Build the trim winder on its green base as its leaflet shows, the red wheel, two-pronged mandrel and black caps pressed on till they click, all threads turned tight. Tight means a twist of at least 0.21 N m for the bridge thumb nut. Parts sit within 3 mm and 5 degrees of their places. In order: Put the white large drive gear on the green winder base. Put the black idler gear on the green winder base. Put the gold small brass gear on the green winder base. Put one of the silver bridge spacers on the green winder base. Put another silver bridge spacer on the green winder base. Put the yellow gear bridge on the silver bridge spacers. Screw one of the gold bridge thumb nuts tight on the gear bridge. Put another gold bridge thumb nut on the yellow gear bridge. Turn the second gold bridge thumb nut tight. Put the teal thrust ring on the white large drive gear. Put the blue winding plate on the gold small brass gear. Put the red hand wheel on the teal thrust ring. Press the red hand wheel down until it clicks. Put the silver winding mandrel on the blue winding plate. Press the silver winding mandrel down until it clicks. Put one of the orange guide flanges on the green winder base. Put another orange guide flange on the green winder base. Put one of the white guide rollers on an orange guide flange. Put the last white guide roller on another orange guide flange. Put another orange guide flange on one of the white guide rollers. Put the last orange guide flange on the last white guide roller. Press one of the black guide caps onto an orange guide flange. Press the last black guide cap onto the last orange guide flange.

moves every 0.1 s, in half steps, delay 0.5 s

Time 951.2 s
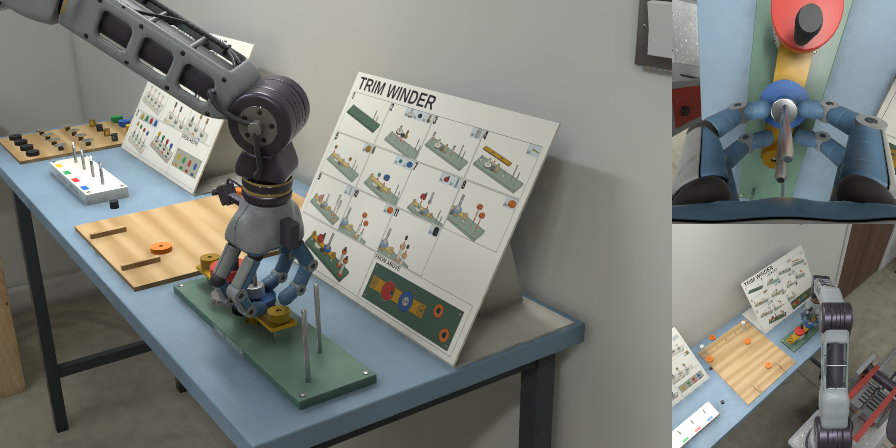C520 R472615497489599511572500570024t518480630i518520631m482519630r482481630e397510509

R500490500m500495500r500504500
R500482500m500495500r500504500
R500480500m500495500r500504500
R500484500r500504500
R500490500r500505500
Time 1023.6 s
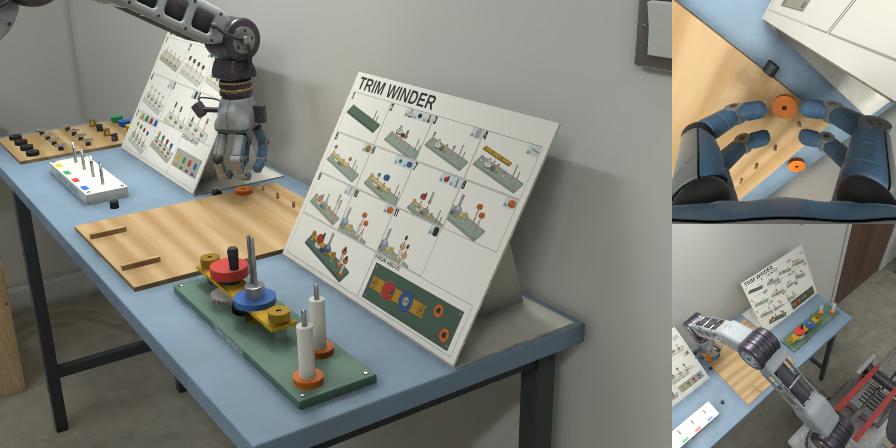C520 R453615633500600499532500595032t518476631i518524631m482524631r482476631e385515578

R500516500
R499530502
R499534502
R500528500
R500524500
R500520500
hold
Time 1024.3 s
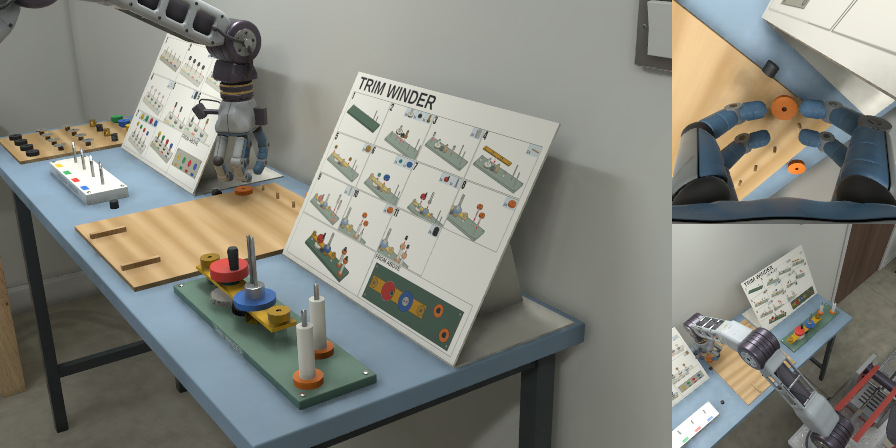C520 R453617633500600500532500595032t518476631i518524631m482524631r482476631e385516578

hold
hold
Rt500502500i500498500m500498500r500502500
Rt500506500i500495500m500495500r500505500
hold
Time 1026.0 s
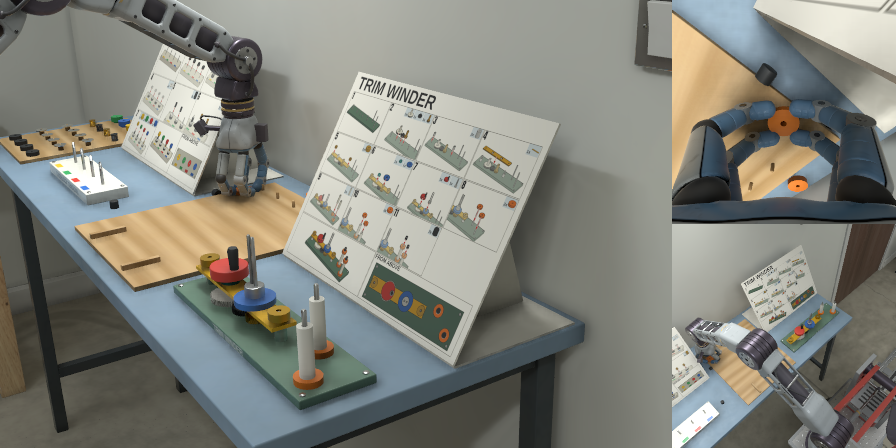C520 R453623633500600500532500595013t518485631i518514632m482513631r482487631e387519580

hold
hold
R501482498i500490495m500491495r500510495
R503464487t500507496i500489494m500490494r500511494
R512458456t500505497i500491496m500493496r500509496
R518466423
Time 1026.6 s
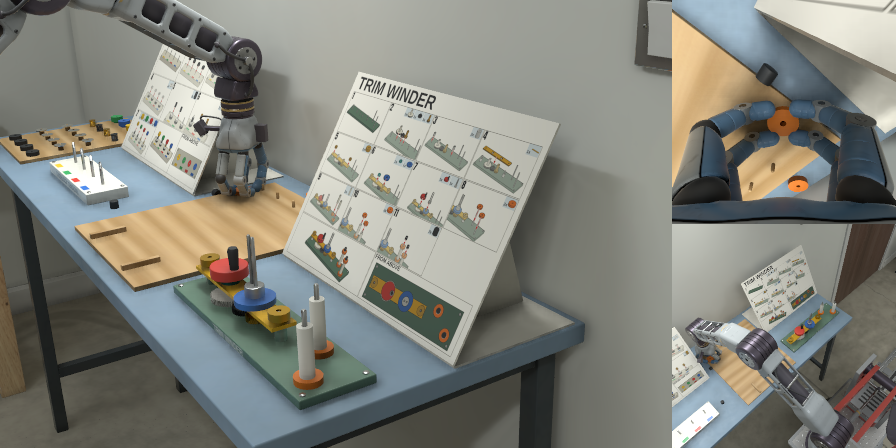C520 R452624633500600500532500595013t518484631i518513631m482512631r482487631e387519580

R524470406
R525474399
R526476395
R528478394
R528478394
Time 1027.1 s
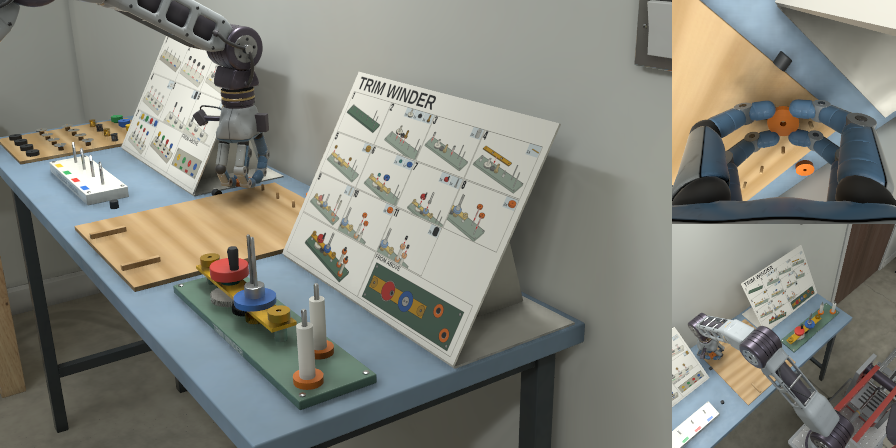C520 R454617626500600500532500595013t518484631i518513631m482512631r482487631e386515576

R526476395500500498500
R526476395
R526476395
R526478395
R526476395
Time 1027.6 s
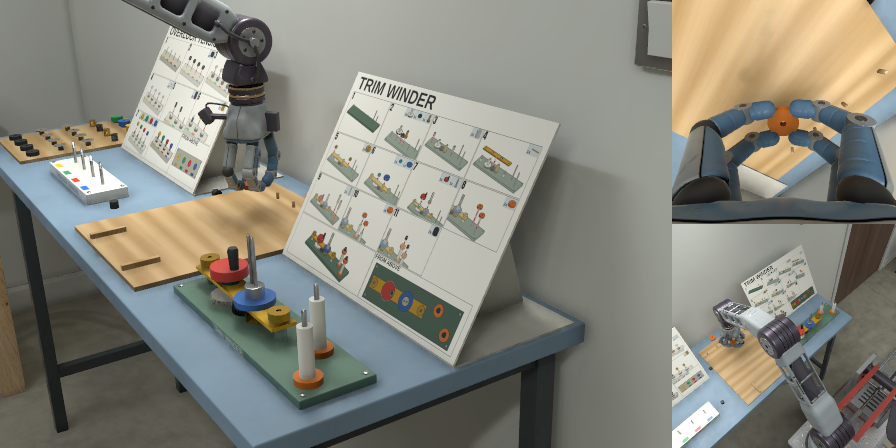C520 R461610599500600500532500595013t518484631i518513631m482512631r482487631e386506561

R526478397
R526476397
R528476394
R528476394
R526478395
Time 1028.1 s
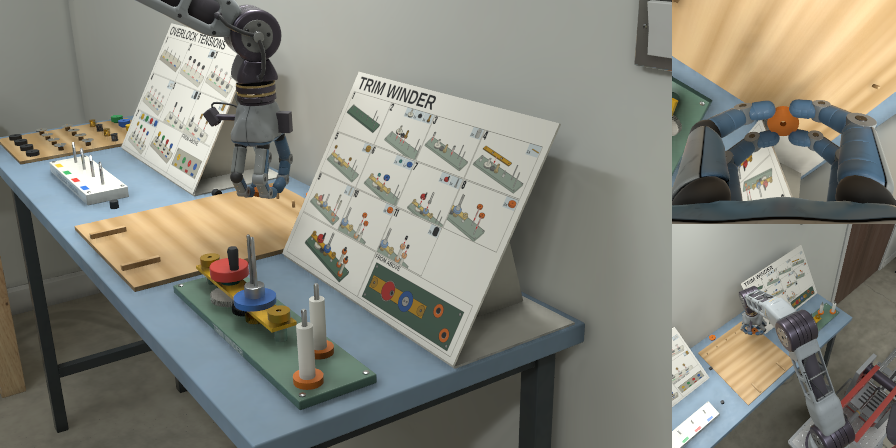C520 R468604570500600500532500595013t518484631i518513631m482512631r482487631e386501547

R526480395
R526480395
R526480395
R526482395
R526484395
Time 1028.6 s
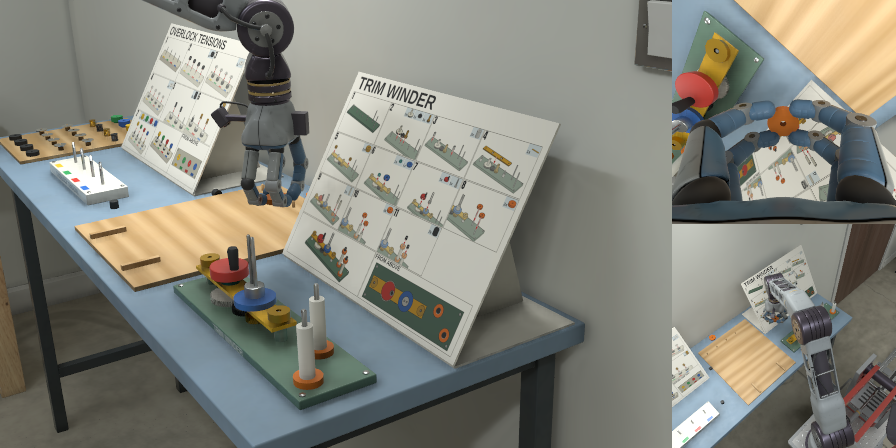C520 R476598542500600500532500595013t518484631i518513631m482512631r482487631e388501534

R528486394
R527490393
R526494393
R525496397
R523502410m500492495
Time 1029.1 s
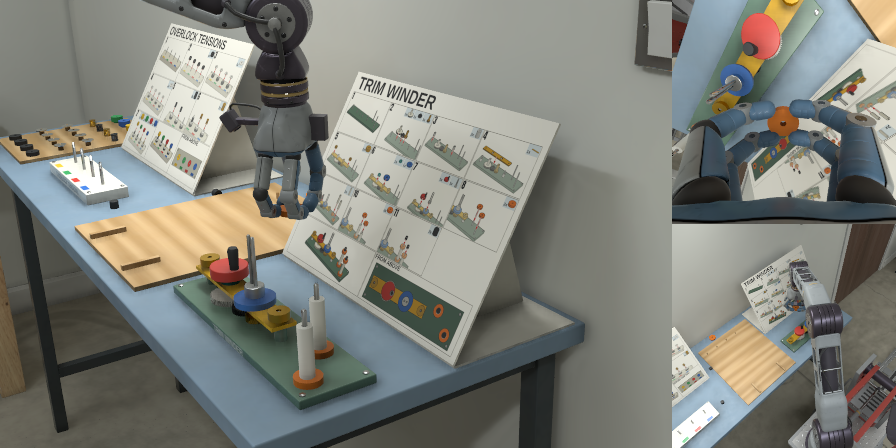C520 R483592514500600500532500595013t518484631i518513631m482512631r482487631e392503522

R519510425
R513514452
R506514474
R502510491
hold
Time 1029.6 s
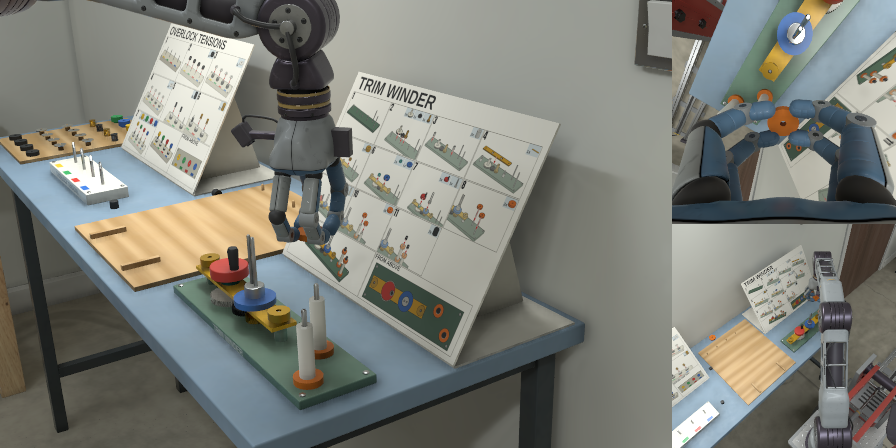C520 R490590485500600500532500595013t518484631i518513631m482512631r482487631e399512509

hold
hold
hold
hold
hold
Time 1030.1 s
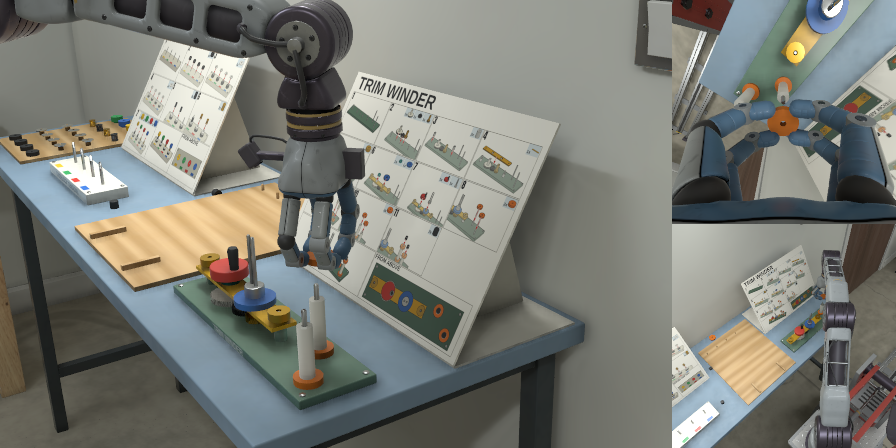C520 R492593476500600500532500595013t518484631i518513631m482512631r482487631e403518503

R495516503
R489532505500500502500
R491534504
R496526501
R498518500
R498514500
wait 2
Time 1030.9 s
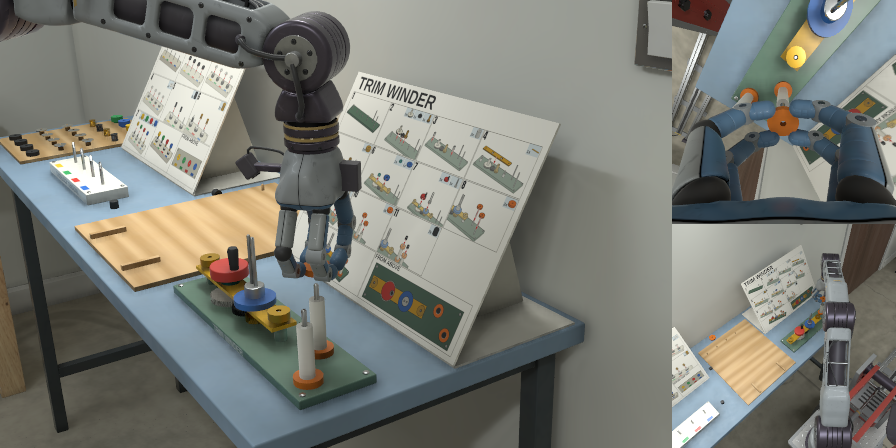C520 R491597477499600500532500595013t518484631i518513631m482512631r482487631e402517503

hold
R500510500i500492497
R500520500
R500520500
R500514500
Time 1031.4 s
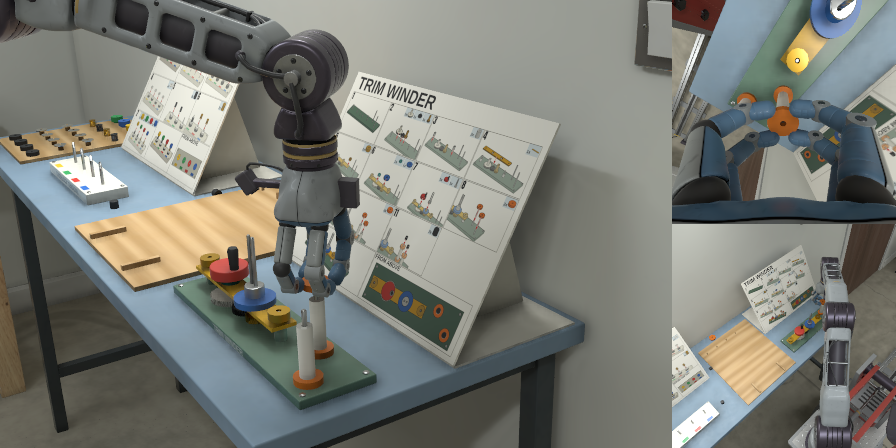C520 R490601477499600500532500595013t518484631i518513631m482512631r482487631e403518503

hold
R500502500
hold
hold
Rt500503498i500496498m500496497r500505498
R500500500500502500500t500500499i500499500m500499500r500501500
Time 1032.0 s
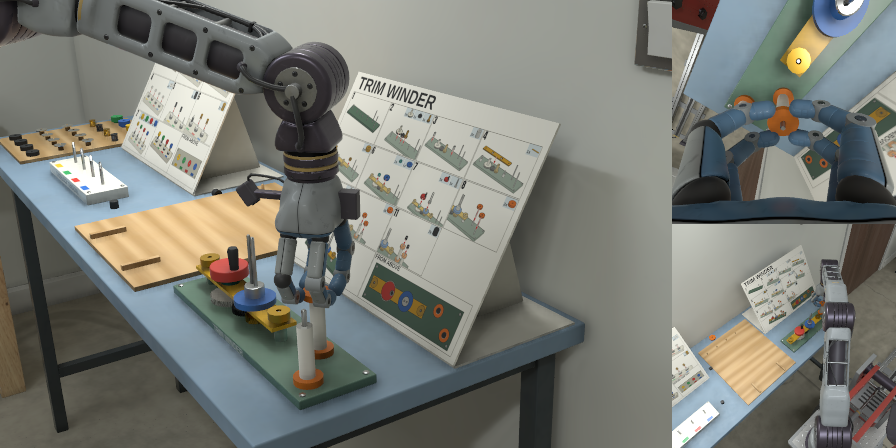C520 R490605477499600500532500595013t518484631i518513631m482512631r482487631e403519503

Rt500499500i500501500m500501500r500499500
hold
Rt500498500i500502500m500502500r500498500
Rt500498500i500502500m500502500r500498500
Rt500495500i500506500m500506500r500494500
Rt500494500i500508500m500509500r500492500
Rt500496500r500494500
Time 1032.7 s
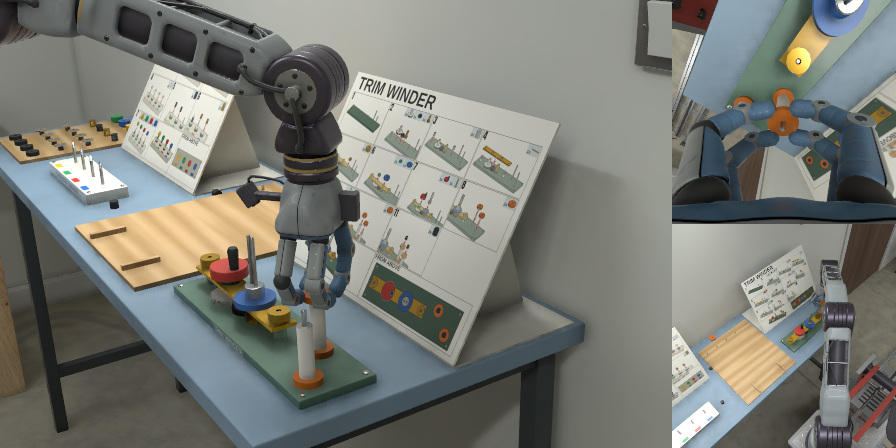C520 R490605477499600500533500594014t518484631i518514631m482513631r482486631e403519503

hold
Ri500501499m500501499
Rt500501500
Rt500498500i500503500m500503500r500497500
R500498500t500494500i500507500m500507500r500493500
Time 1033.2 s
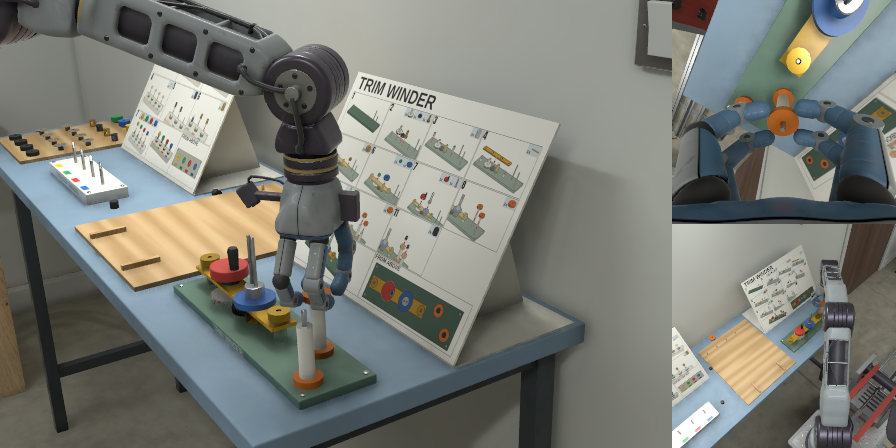C520 R490605477499600500533500594026t518478631i518520631m482520631r482480631e403519503

R500480500t500493500i500507500m500508500r500492499
R499462506500498498500
R500458541499492496500i500503500
R497466579498486492500m500501500r500499500
R493474598498484490500
R488482602498484490500
R482486605498484490500
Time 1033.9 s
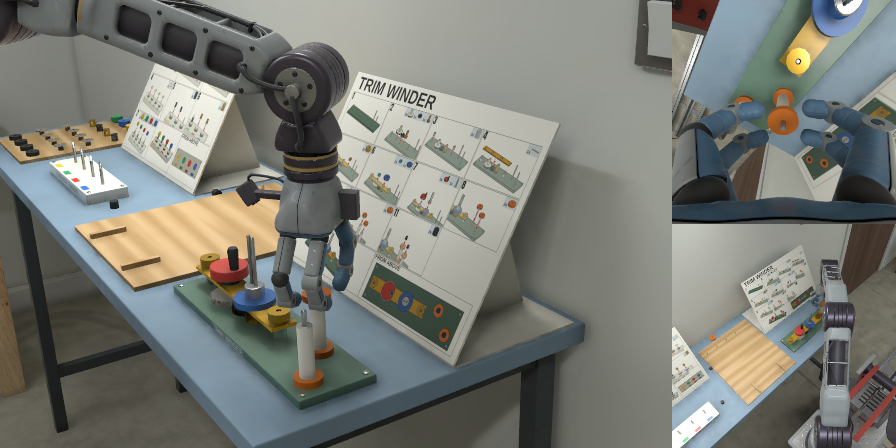C520 R490603477499600500533500594038t518473631i518527631m482527631r482473631e403518503

R480488604499484488500
R478490604499482488500
R476492605500482490500
R476494605500484490500
R477496602500484490500
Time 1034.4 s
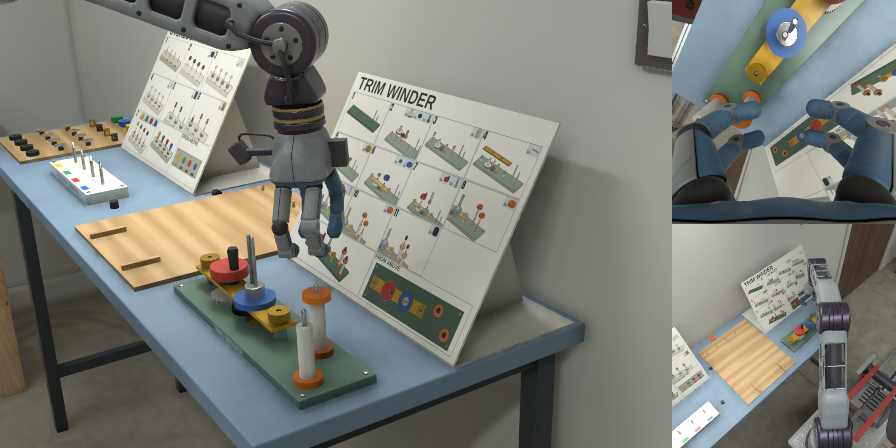C520 R489595496506600498522500598043t518470631i518530631m482530631r482470630e395508514

R478498604502482489500
R478500604502482489500
R480502604502484489500
R482504603502484489500
R484508603502482489500
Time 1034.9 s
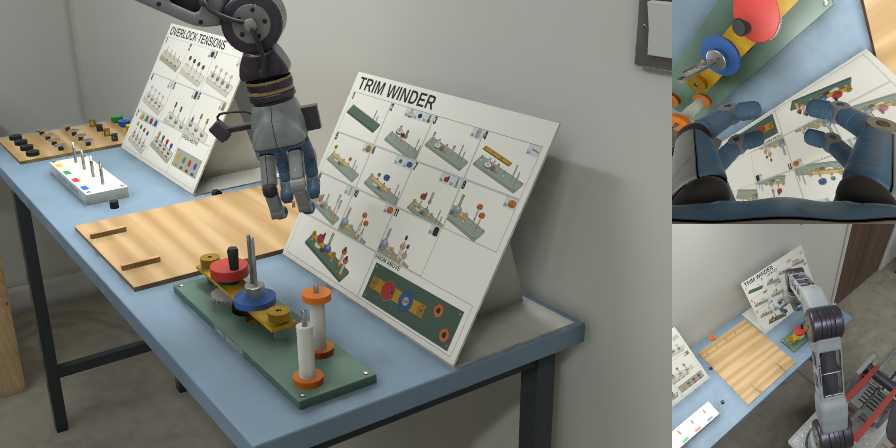C520 R483593525517599499506500600043t518470631i518530631m482530631r482470630e384498526

R486510604502482489500
R489512606503482489500
R492514605503484489500
R496516604503484489500
R500520603504482491500
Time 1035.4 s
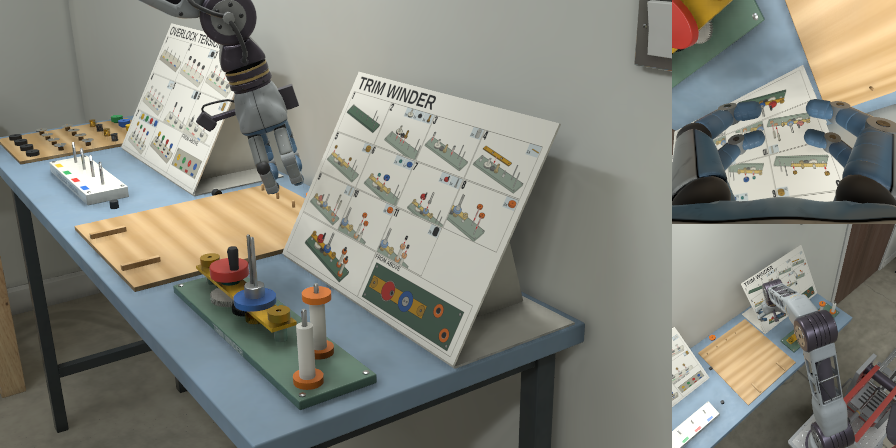C520 R478593553527596503490500600043t518470631i518530631m482530631r482470630e376493536

R504524602504482491500
R508526601503482489500
R514528600505482488500
R520532598506484490500
R525536595506484490500
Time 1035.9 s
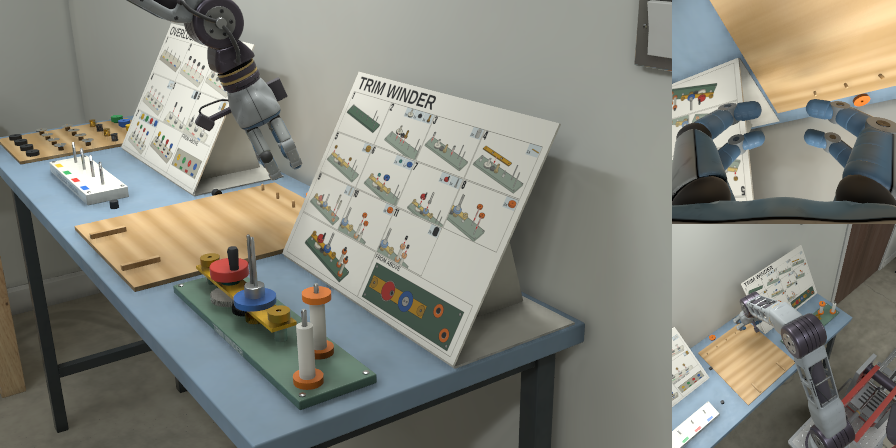C520 R476596581536593509475500597043t518470631i518530631m482530631r482470630e375494546

R526540588505484488500
R526538574504484491500
R526536555504488493500
R521528534505492495500
R512520518503494497500
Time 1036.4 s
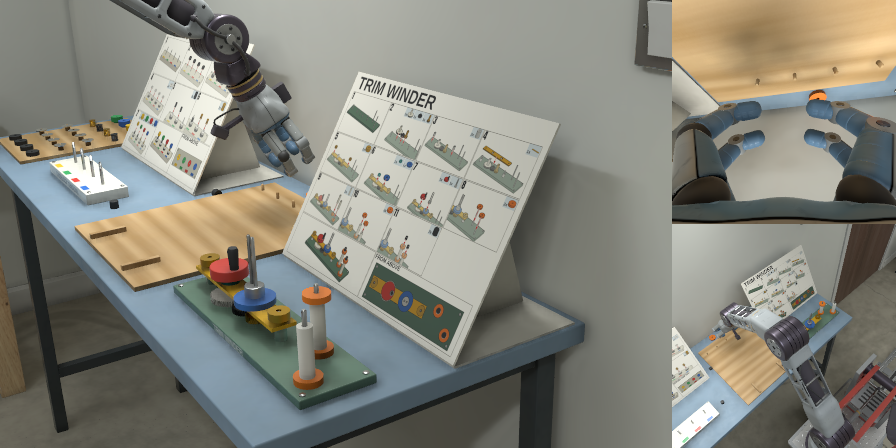C520 R479603609541589518459500591043t518470631i518530631m482530631r482470630e380501558

R506508507
R502502501
hold
hold
hold
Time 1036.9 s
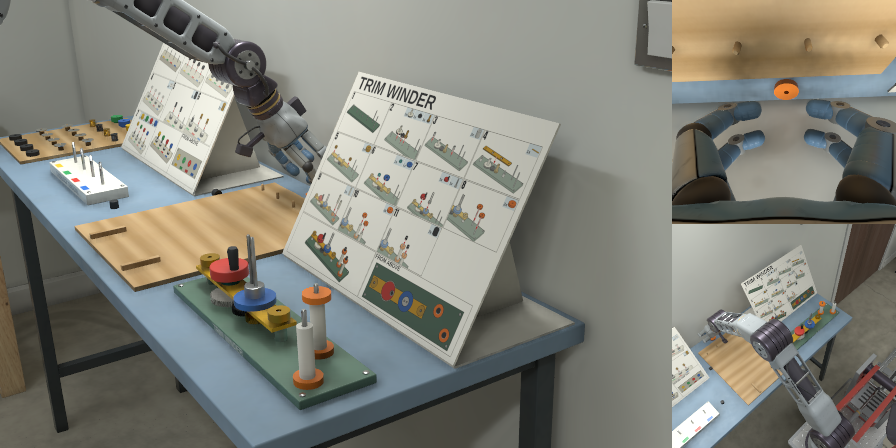C520 R485613627545585527449500586043t518470631i518530631m482530631r482470630e388511567

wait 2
R507514504
R512528507
R512534507
R510528506500500498500
R507526504
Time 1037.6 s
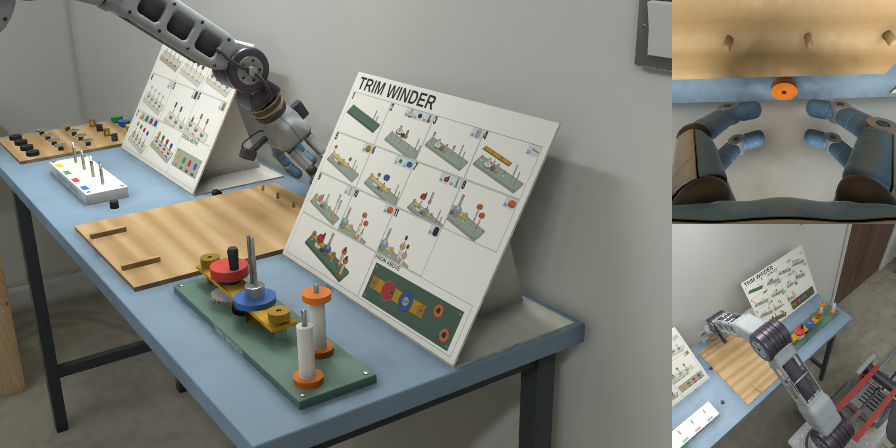C520 R486614628545585528447500585043t518470631i518530631m482530631r482470630e389512568

R502520501
R502510501
hold
hold
Rt500504500i500497500m500497500r500503501
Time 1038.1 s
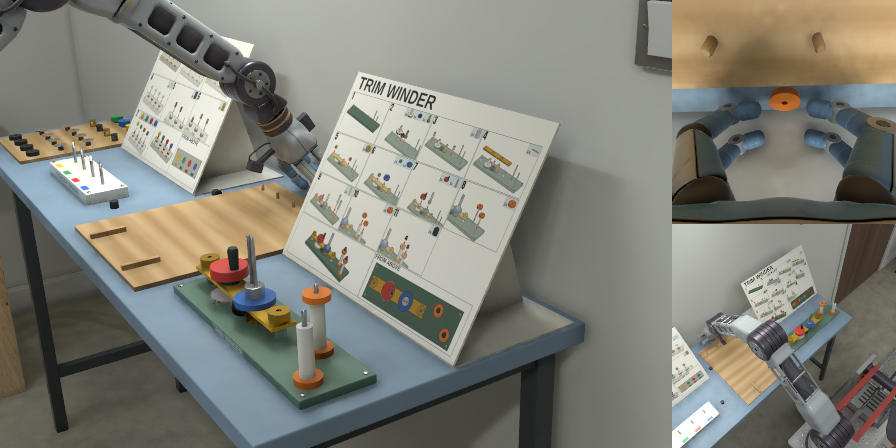C520 R489621629545585528447500585043t518470631i518530631m482530631r482470630e392516570

Rt500506500i500495500m500495500r500504501
hold
Ri500495500m500495500r500505500
Ri500495500m500495500r500505500
Rt500501500i500495500r500505500
Rt500502500i500495500m500496500r500505500
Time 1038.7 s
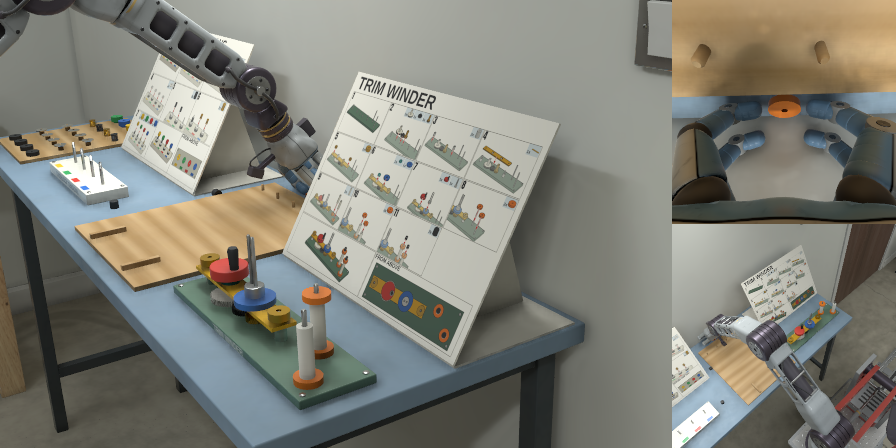C520 R489622629545585528447500585041t518472631i518529630m482529630r482471630e393517570

Rt500502500i500496500m500496500r500505500
Rt500498500i500501500m500496500
Rm500496500r500505500
Ri500501500m500496500
Rm500496500r500504500
